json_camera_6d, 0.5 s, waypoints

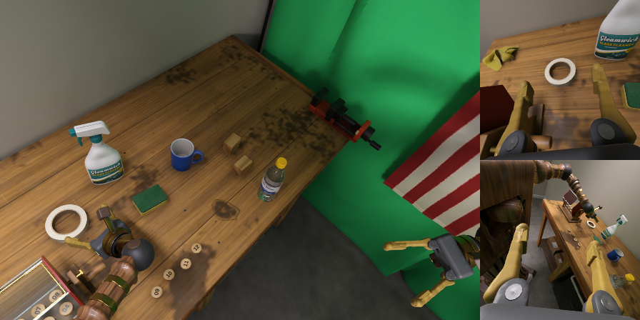R 338 233 679, -95 32 -4, -31 -86 40, 100. L -394 169 858, -79 -21 57, 55 -65 52, 100. Camera 1005, 17 -55 -82
{"right": {"position": [0.338, 0.233, 0.679], "rotation": [-0.092, -0.392, -0.915, -0.306, -0.864, 0.401], "gripper": 0.100}, "left": {"position": [-0.394, 0.169, 0.858], "rotation": [-0.262, -0.732, -0.630, 0.551, -0.649, 0.525], "gripper": 0.100}}

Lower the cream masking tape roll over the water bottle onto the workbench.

{"right": {"position": [0.338, 0.233, 0.679], "rotation": [-0.093, -0.392, -0.915, -0.307, -0.863, 0.401], "gripper": 0.100}, "left": {"position": [-0.441, 0.191, 0.943], "rotation": [-0.396, -0.661, -0.637, 0.331, -0.750, 0.573], "gripper": 0.100}}
